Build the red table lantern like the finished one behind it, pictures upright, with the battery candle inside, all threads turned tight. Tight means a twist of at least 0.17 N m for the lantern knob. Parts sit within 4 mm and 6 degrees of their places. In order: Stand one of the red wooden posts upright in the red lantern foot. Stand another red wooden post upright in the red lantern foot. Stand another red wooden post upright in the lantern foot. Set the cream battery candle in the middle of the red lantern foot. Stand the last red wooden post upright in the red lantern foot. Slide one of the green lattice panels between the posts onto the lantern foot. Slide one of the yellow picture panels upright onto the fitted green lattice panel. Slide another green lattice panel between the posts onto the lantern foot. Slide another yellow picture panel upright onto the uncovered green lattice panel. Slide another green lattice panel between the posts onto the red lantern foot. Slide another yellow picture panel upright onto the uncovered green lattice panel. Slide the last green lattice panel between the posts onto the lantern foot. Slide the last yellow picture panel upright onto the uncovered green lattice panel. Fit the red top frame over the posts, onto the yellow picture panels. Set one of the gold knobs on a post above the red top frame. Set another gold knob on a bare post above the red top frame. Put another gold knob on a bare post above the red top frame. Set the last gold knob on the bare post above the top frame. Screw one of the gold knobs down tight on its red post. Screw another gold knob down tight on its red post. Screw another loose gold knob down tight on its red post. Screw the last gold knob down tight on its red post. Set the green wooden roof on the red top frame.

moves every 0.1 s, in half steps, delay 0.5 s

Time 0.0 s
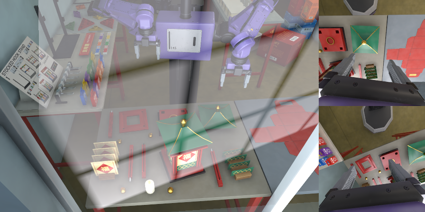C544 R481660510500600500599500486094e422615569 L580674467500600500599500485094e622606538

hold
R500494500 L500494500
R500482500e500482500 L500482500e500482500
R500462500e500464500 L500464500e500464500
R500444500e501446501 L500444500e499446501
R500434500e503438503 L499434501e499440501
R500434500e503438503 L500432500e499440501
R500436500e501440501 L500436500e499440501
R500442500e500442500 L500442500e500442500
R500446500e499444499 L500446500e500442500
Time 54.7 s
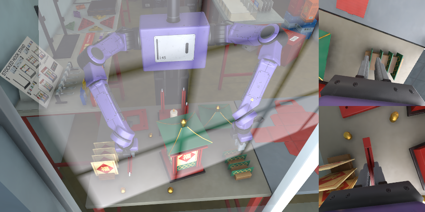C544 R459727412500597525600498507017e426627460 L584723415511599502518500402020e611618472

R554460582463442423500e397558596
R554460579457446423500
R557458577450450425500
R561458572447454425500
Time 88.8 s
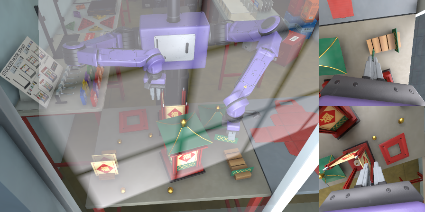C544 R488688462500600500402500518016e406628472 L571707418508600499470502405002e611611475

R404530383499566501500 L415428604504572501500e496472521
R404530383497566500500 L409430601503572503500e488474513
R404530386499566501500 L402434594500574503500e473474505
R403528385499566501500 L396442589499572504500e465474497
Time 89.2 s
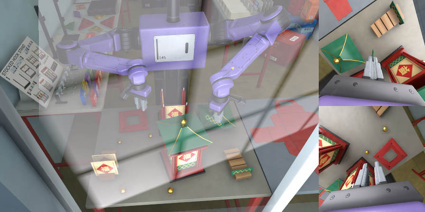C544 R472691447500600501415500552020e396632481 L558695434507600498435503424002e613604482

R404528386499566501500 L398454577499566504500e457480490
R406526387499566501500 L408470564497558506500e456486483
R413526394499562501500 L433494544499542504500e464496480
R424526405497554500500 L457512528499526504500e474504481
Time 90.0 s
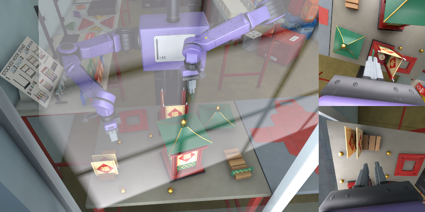C544 R442699412500600501469499595020e395635481 L530677462502600494401501487002e607595485

R498512496
L500500500
hold
hold
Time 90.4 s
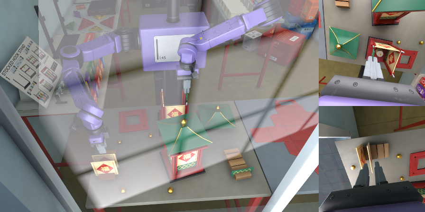C544 R433703401500600500491500600020e399637477 L526679464500600493400500495002e604596483

hold
hold
hold
L500506500
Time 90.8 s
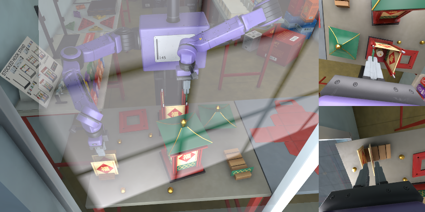C544 R433705400500600500492500600020e400638476 L526680464500600493400500495002e603596482

L501512501
L501522501
L501526501
L500528500
L500526500
L500518500
L500512497
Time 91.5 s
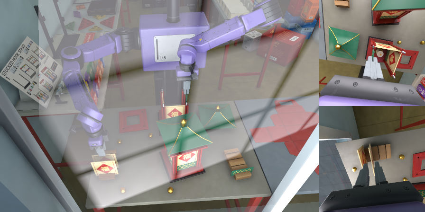C544 R433705400500600500492500600020e400638476 L526681464500600493400500495002e603596482

L499508499497500500500
L500510500494500500500
hold
hold
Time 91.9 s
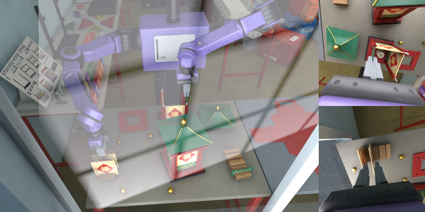C544 R433705400500600500492500600020e400638476 L526685464500600493400500495002e602597480

hold
hold
R500508500 L500512500497500500500
R499520501 L500526503
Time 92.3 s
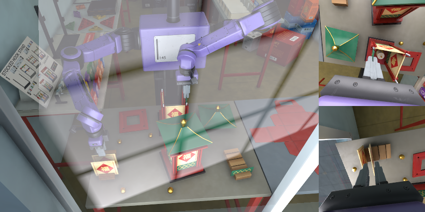C544 R433705400500600500492500600020e400638476 L526687464500600492400500495002e601597480

R499538501 L500550503496500499500e485516478
R499552501 L500570503
R500552500e503524494 L500588500
R500542500 L500598500
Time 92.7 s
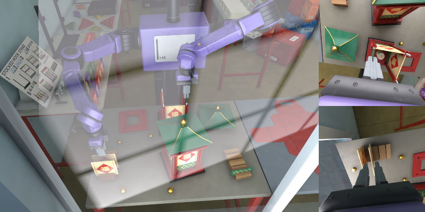C544 R433705400500600500492500600020e400638476 L526687464500600491400500495002e601597480

R500526500 L500602500
L500602500
R500504500 L501600501e467552460
R500500500499500501480 L501592501e471554464
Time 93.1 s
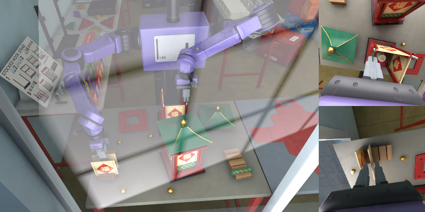C544 R433711400500600500492500600020e400639476 L526695464501599489400500495002e599599477

L501576501
R500500500 L500554500
L500532500
L500514500499500501514
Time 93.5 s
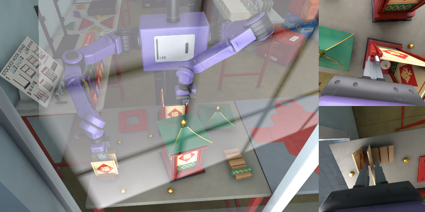C544 R433716400500600500492500600020e400642475 L526711464501599489400501495002e594605471

hold
hold
hold
R500498500
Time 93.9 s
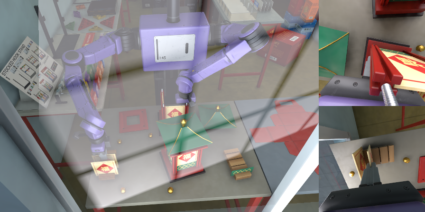C544 R433716400500600500492500600002e400642475 L526723464501599489400500495002e589613466

R500488500
R500472500 L500496500
R501448501 L500486500
R509428505501496499500 L501468501
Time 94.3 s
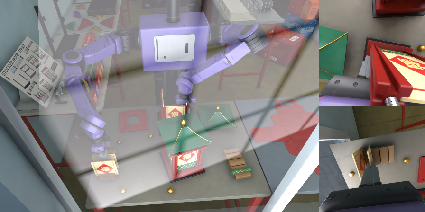C544 R433716400500600499492500600002e400642475 L526724464500599488400500495016e589614465

R530412521501486499500 L500440503
R553404540503474500500e492468511 L501412501e532450533
R578404558503462500500 L500390500e539444543
R592406569506454500500 L501378501e545444549
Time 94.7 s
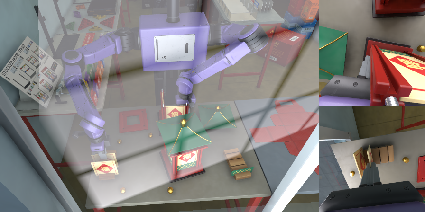C544 R433713400500600500492500600002e400641475 L526724464500599488400500495016e589614465

R601410574506448500500 L500374500e544444553
R606414577507446498500 L501374501e541450553
R605414578507444498500 L507382496501496499500
R605414578507444498500 L517396485503490500500
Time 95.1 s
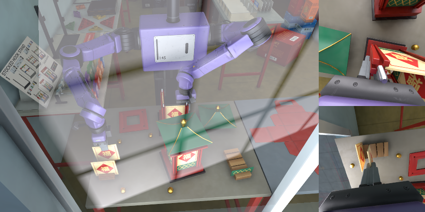C544 R437700403500600500485500599002e399636477 L526714464500599488400500495016e591609468

R604412580507446498500 L537426464501474501500
R606414580506446497500 L560458441503460503500
R609418580507446496500e539456479 L580494419503444503500
R611424581507446496500e545458476 L593520406503436503500
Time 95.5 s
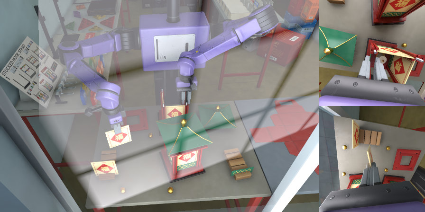C544 R453686414500600502459498591002e399631478 L526695464500599488400500495016e598600476

R614432584506444497500e552462472 L595538398503432503500
R616442584504444496500 L594548393504430501504
R621454588501444496500 L590554392503428500500e515534481
R622466589500446494500 L587556389503428500500
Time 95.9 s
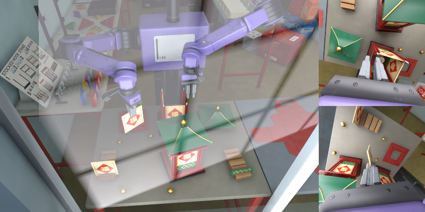C544 R468673427500600505434496575002e402624476 L532683459501599489402499481016e605596483

R624476591500446494500 L587560389501428499500
R625486592498446496500e587482461 L587562389501430499500
R624496594498446496500 L585564391500430497500
R622502592498448496500 L585564391500430497500
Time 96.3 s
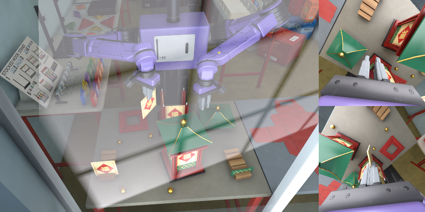C544 R486662439499600507415495552002e410618472 L546689443502600492415498447020e612600485

R611510584498452496500 L587564392498430496500
R596518573498460496500 L587562392498428496500e472554454
R569526552498472496500 L587560392498430496500e469564451
R542530532498482496500 L584558392497430494500e464574448
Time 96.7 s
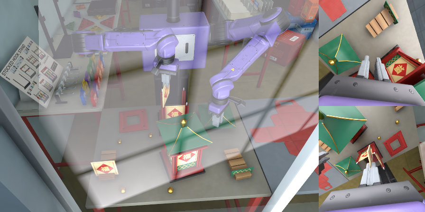C544 R505659453499600506403497526002e422613467 L559698426505600496441500419020e612605480

R520528514 L578558398497436494500
R507522504 L566558411497444494500
R501514501 L548554435498458496500
L530548460497474497500
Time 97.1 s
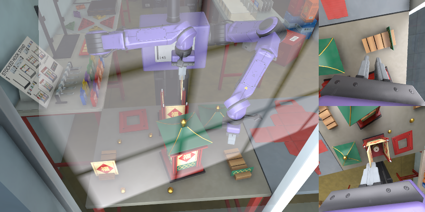C544 R522660466499600505400499501002e437611462 L573707409508600499475501403020e609612474

L514538480497486497500
L505526491
L500514497499498499500
hold
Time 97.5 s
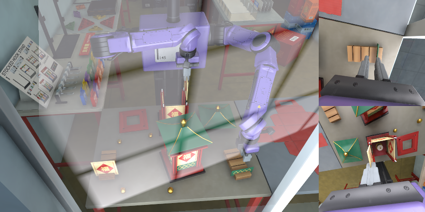C544 R526664469500600504400500495002e442614460 L585716394510599502509501400020e603623466

hold
hold
L500500500
hold
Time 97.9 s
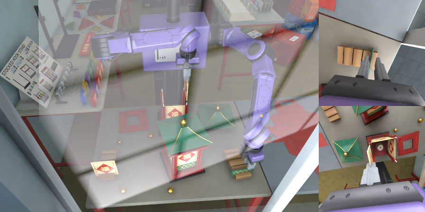C544 R526665469500600504400500495002e442614460 L588722390511599502518500402020e599631463

hold
R500504500
R500510500e503512494
R500520500501500501500
R500526500
R500528500
R500526500
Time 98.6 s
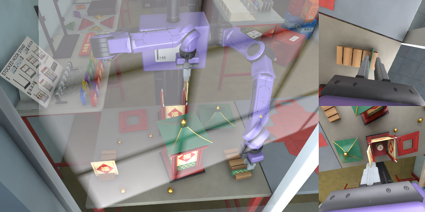C544 R526665469500600504400500495002e442614460 L588723390511599502518500402020e599631463

R500518500
R500512497
R500510500497500500500
R500510503494500500500
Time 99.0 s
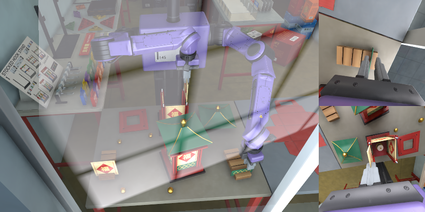C544 R526668469500600505400500495002e442616459 L588723390511599502518500402020e599631463

hold
R500504503
hold
hold
